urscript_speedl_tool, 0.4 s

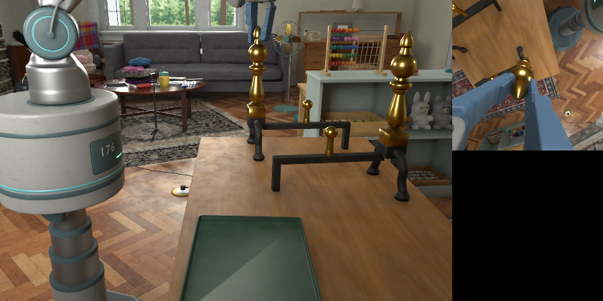R 82 93 1232, 0 100 -1, -80 0 60, 25. Base. Camera 439, 0 34 94, 100 0 0

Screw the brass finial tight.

speedl(in_tool([-0.024, -0.011, 0.001, 0.00, 0.01, 2.04]), a=5)
rq_move(254)
set_base([0.000, 0.000, 0.000])
